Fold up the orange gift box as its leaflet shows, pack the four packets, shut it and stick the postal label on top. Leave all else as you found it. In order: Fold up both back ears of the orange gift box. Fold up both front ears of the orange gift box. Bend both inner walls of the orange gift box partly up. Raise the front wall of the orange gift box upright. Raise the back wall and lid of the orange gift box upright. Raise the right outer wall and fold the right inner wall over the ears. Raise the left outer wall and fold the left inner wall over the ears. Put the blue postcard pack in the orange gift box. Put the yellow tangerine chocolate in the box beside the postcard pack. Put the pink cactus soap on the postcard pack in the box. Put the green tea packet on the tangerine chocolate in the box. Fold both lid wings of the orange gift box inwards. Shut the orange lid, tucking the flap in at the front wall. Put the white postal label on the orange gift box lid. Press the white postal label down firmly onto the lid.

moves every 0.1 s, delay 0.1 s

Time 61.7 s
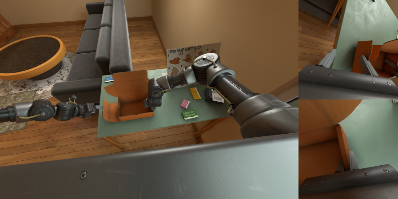C558 R506672347493592539599500517009e562575335 L419660331535581547587453515074e354565271 E494558

L540486509503500481500
L542488509502501488500
L541490509501501495500
L541494509
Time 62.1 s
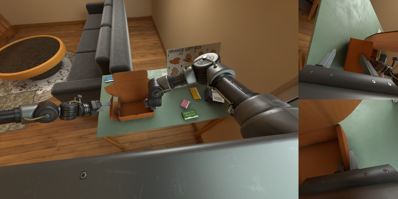C558 R506672347493592539599500517009e562575335 L435654334551570550576436513075e355568272 E494558

L539500509
L537506508
L532511507499500500495e521513524
L523515506e517512518
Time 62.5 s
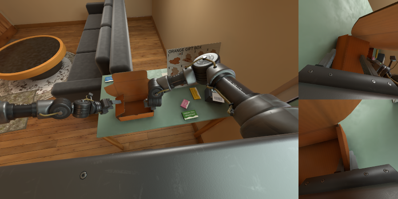C558 R506672347493592539599500517009e562575335 L450654337551570550575435513075e362572281 E494558

L514516504499500502485e513510512
L506516503498500508500e514504515
L502515502497500514488e518498522
L500517502497500519500e524493530
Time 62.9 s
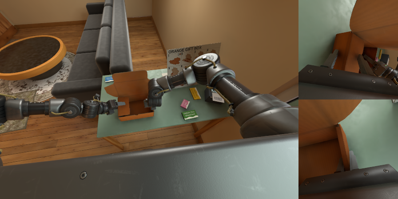C558 R506672347494592539599500517009e562576335 L455659338546574549580441514054e368576288 E494558

L502517503496501519487e529493533
L499517503496501520500e533492534
L500516503496501519490
L498516502496500519490
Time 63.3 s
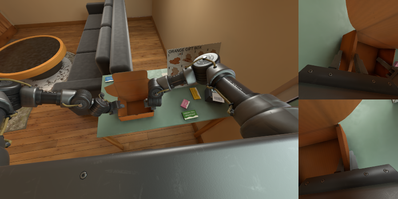C558 R506672347494592539599500517009e562576335 L453664337524586545593466516030e378572300 E494558

L498515502496500519490
L495516502496500519481
L496515502496500518500
L498514503497500511500
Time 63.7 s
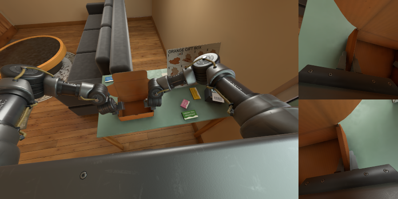C558 R506672347493592539599500517009e562576336 L451667337500591542598493517012e395570313 E494558

L499513503
L500512503
L500512502
L500513502
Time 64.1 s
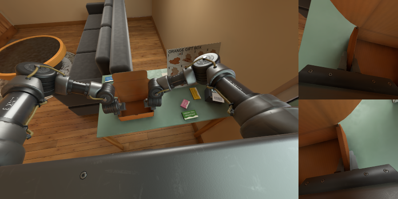C558 R506672347493592539599500517009e562576335 L451669337493591540599500517010e403571316 E494558

L500513502499500500500
L500513502
L500513502
L500513502
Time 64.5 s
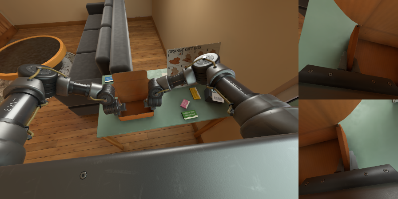C558 R506672347493592539599500517009e562576335 L450671337493591540599500517009e403572316 E494558

hold
hold
hold
hold
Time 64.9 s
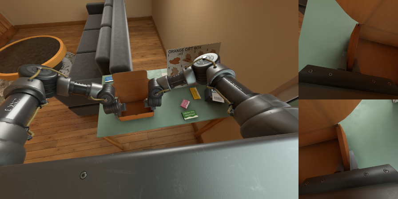C558 R506672347493592539599500517009e562576335 L450672337493592538598500517009e403573316 E494558

hold
hold
hold
L500511503
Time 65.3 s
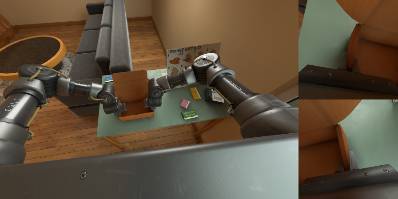C558 R506672347493592539599500517009e562576335 L450672337493592538598500518009e403573316 E494558

L500512503
hold
hold
R502511502502500500515 L500508503502501500514
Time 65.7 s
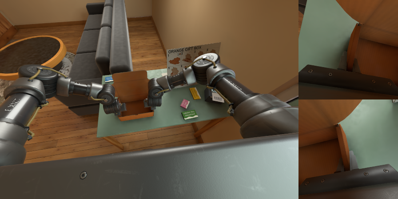C558 R506672347493592539599500517009e562576336 L450672337493592538598500518009e403573316 E494558

R502505501 L500502501
R503483491 L502480492e502486505
R506458481502500501500e499473507 L502456481502501500511e504469509
R512441476501500501500e498450511 L495440473500501500500e499456509
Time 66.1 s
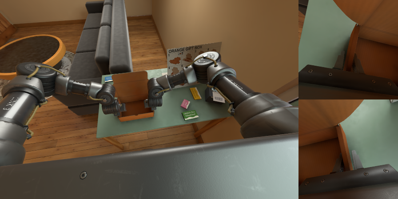C558 R507667342494592538599500517024e562574333 L451667333494592538599500517026e403571314 E494558

R523442477498500500505e502438511 L481442471496499500505e486449502
R540455485492500498500e529445507 L460457476492496499500e460454487
R555470495487500497500e559461501 L444473485489492498507e439465470
R566485505485501497500 L441489499490481497500e441479467
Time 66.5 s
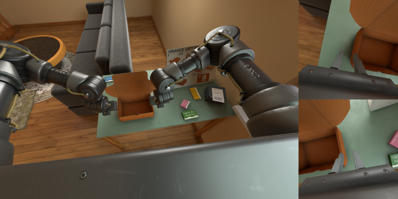C558 R518647336494594533598500517029e565553339 L441647324494595532598499519037e397553316 E494558

R565494510487500498500 L448498511493471497506
R547499508491500499500 L457505519497465498500
R525502504495500499500 L463508522498464498507
R508501502 L463509524499463498500
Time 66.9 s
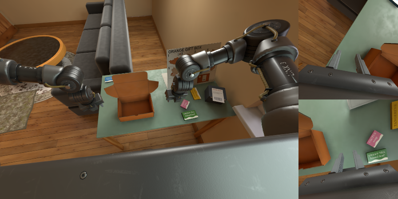C558 R539645339496598518599501517029e593548335 L421646328488597521583498556050e378548304 E494558

L462509524499463498507
L463509523499463499500
L465508523499464499506
L467508523499464499500
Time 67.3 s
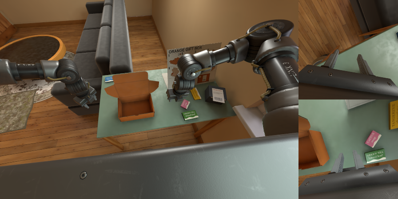C558 R541645339497598517599500517029e596547334 L407650337482598511544498590064e377550302 E494558

L465508523499464499507e504506503
L465508524500464499500e508508507
L465508523500464499506e510509508
L466508523499464499500
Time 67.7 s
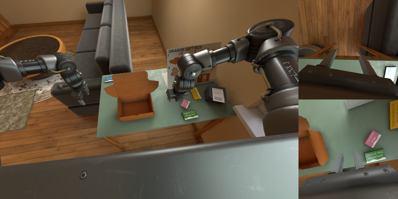C558 R540644339497598517599500517029e595547334 L393652347482598500495499600077e378552303 E494558

L469507522499466499500
L479505516500476499500
L489503508500487500500
L495501502
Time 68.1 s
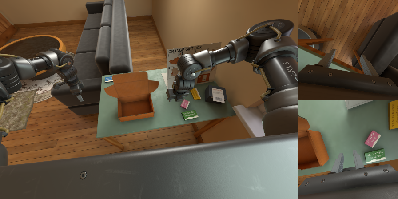C558 R540645339497598517599500517029e595547334 L382655354485599492456501590077e384557307 E494558

hold
hold
hold
hold
hold
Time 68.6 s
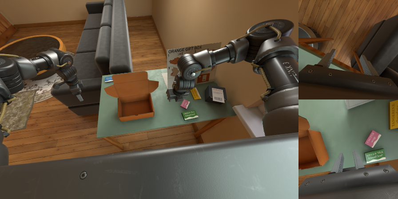C558 R540645339497598517599500517029e595547334 L381655354485598491454501589077e385558308 E494558

L500500499
R501499498 L500499498
L500499498
hold
hold
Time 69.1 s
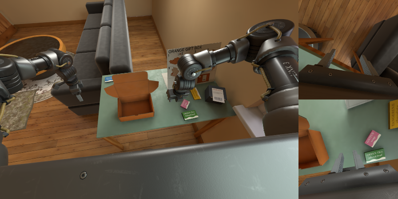C558 R541645339497598517599500517029e595547334 L381655354485598491454501589077e384558307 E494558

hold
B504500494
B516500480
R501501501 B530499462
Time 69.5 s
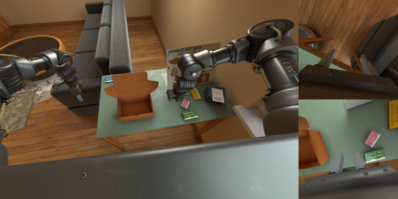C558 R541644339497598518599500517029e595547335 L381655354485599492454501589077e384558307 E494558

R502503504 L502502505 B542498447
R503504505 L503503506 B549497438
L503501503 B550497438
B544498445
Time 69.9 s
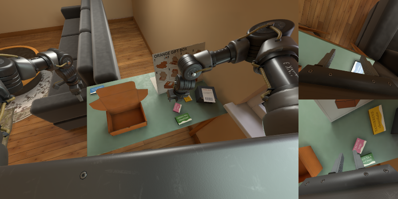C558 R541645338497599517599500517029e593547332 L382656354485598491454501589077e383558301 E494558

B533499459
L498498496 B518499478
hold
R498498497 L497499496
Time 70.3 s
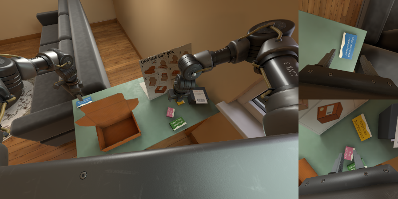C558 R541645338497599517599500517029e595547333 L381655353485598491454501589077e384558306 E494558

hold
hold
hold
hold
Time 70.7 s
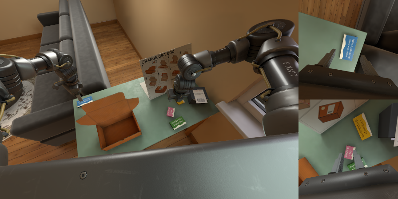C558 R541644339497598517599500517029e596547334 L381655354485598491454501589077e384558307 E494558

hold
hold
L502514501501500500497
L504528503
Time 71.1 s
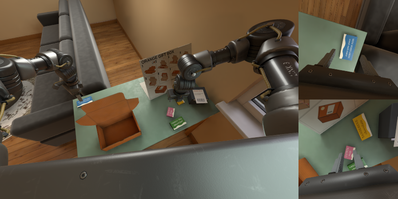C558 R541645339497598517599500517029e596547334 L381655354485598491454501589077e384558307 E494558

L504537503
L502535503
L501529501
L501521500
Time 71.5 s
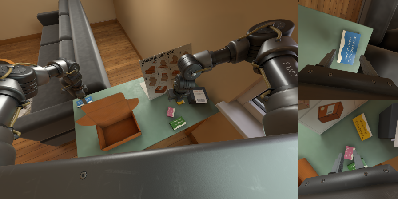C558 R541645339497598517599500517029e596547334 L382670355485598492454501589074e390567309 E494558

L500511500
hold
L500500500
L500500499500500500497
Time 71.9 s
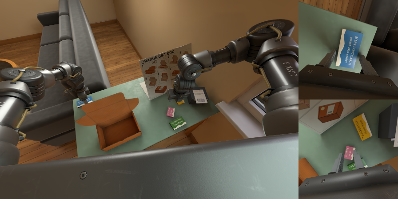C558 R541645339497598517599500517029e596547334 L383674355485599492454500589074e393572309 E494558

L500500500500499500496
L500500500
hold
L500500500500500500497
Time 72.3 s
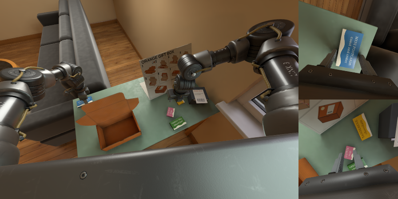C558 R541645339497598517599500517029e596547334 L383674355485599492453500589070e393572310 E494558

hold
L500499500500501500497
hold
L500500500501500500497
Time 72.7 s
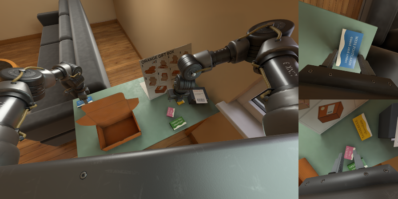C558 R541645339497598517599500517029e596547334 L383674355485599492454500589064e393572310 E494558

hold
L500500499500500500497
hold
L500499500500500500497
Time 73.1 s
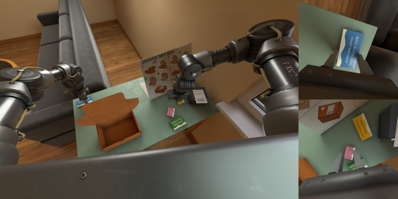C558 R541645339497598517599500517029e596547334 L383674355485599492454500589058e392571309 E494558

hold
hold
hold
L500482500
L501463500
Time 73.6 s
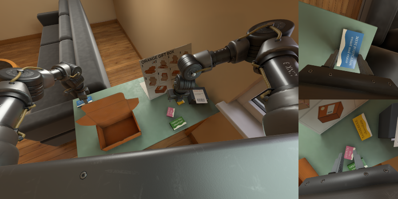C558 R541645339497598517599500517029e596547334 L382674355485599492454500589057e392571309 E494558

L500451500
L500453499
L500462499e490472499
L500472500e495476500
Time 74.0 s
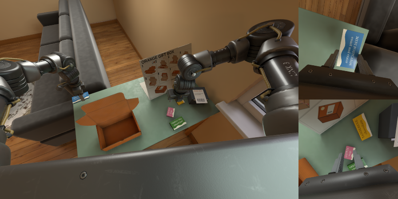C558 R541645339497598517599500517029e596547334 L383657355485599493454499589057e385560307 E494558

L500485500
hold
hold
hold
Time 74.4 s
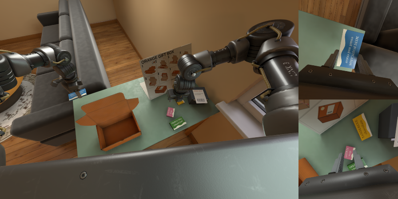C558 R541645339497598517599500517029e595547334 L383650355485599493454500589057e383554307 E494558

B496500505
B486500518
R499499499 L499499498 B471499535
L497498495 B458499547
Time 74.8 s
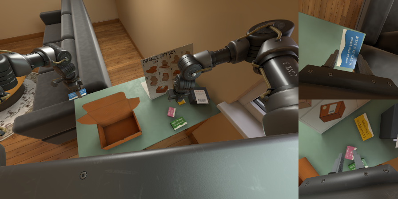C558 R541645338497599517599500517029e595547332 L382650354485599492454500589057e383554306 E494558

L497497493 B451498552
R500497494 B450498555
L501497497 B456499550
B467500536
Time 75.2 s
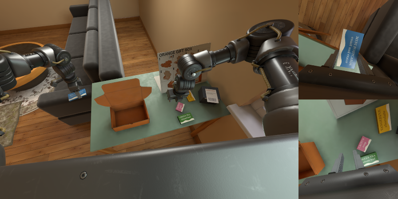C558 R541644339497598518599500517029e596547335 L382650355485599493454500589057e384554308 E494558

B483501519
R502503504 L502502506
L503501505
hold
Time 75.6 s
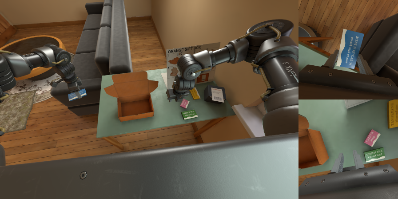C558 R541645339497598517599500517029e596547335 L382650355485599493454499589057e383554307 E494558

hold
hold
hold
L500500500
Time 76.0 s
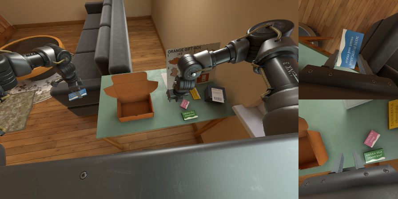C558 R541645339497598517599500517029e596547334 L383650355485599493454500589057e383554307 E494558

hold
hold
hold
L517497483500514500500 B500500500
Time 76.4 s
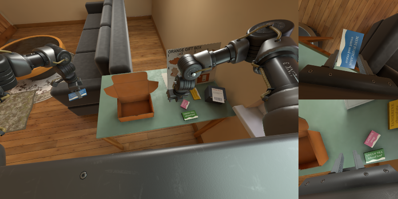C558 R541645338497598517599500517029e595547334 L383650355485599492454500589057e383554307 E494558

L534495468500528500500
L545493458500536500500
L545493458500537500500
L546493458500537500500
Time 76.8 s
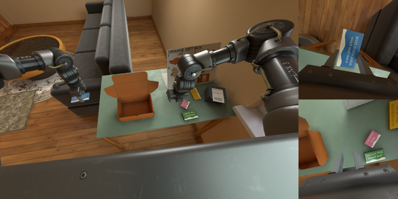C558 R541645339497598517599500517029e596547334 L393649345483599497482499598057e377551302 E494558

L545494459499536500500e499491500
L546495459499537500500e507493506
L548495462499536500500e518488515
L555496472499535500500e532490525
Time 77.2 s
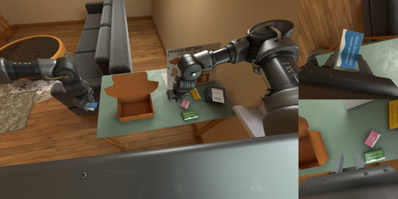C558 R541645339497598517599500517029e596547334 L411646328484598506533499594057e376548302 E494558

L563497486499534500500e546494532
L568500501499530500500
L569501511500526500500
L569501516500524500500
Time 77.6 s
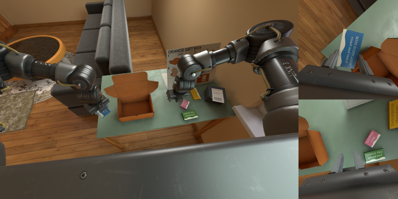C558 R541645339497598517599500517029e596548334 L435645322488598513572500569057e392546313 E494558

L569502516500524499500
L569501516500524499500e557502517
Re501500500 L569501516500524499500e559501513
Re500500501 L569503516500522500500e560503509
